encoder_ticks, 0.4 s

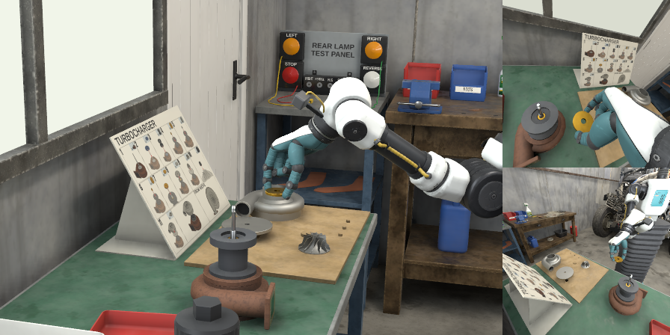R joints 26 5 98 -22 -91 67, 551 -330 215, 32 13 -94, 38 -92 0, 26, tips 15 18 125, 15 72 125, 7 45 63, -11 42 56, -22 42 51. Torso joints 442. Base. Camera 1022 1155 655, -26 -93 -25, -96 27 2
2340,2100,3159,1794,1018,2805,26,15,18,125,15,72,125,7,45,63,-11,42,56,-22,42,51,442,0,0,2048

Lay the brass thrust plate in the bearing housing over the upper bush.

2357,2076,3148,1775,1018,2798,10,16,28,123,16,62,123,6,45,63,-10,42,56,-21,42,51,442,0,0,2048
